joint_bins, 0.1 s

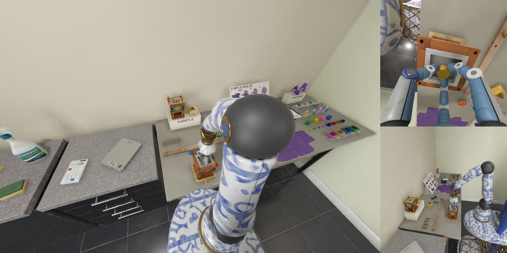R joints -9 5 -20 135 3 41 4, 354 -49 150, -1 0 -100, 96 -29 -1, 20, tips 0 -19 147, 16 8 147, -14 9 146. Torso joints 582. Base. Camera 19 129 760, 68 -19 -70, -27 -96 0

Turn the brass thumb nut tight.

126 127 125 129 129 127 168 9 128 128 128 128 129 128 128 127 129 128 128 128 128
